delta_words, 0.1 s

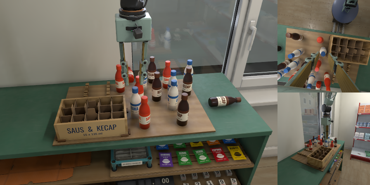R -27 447 784, -1 100 -1, -99 -1 -10, 42. Base. Camera 647, -1 55 84, 100 2 0

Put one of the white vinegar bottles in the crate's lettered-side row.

R right 1 down 7 tipright 1 B500500500
